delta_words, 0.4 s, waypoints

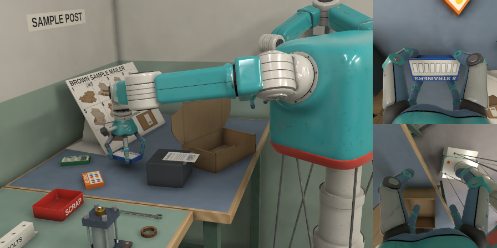R 280 400 1464, -1 100 0, 6 0 -100, 101, tips 0 -57 123, 57 0 123, 0 57 123, -57 0 123. L -216 509 1306, 0 100 0, -98 0 -18, 81, tips 0 48 124, 48 0 123, 0 -46 123, -45 0 123. Base. Camera 554, -1 30 95, 100 4 0

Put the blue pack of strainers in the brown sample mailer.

R right 1 tipaway 0 open 1t500500500i500500500m500500500r501500500 L right 49 up 71 near 52 cw 2 close 20t500487498i480500497m500519497r518500497 B500500500
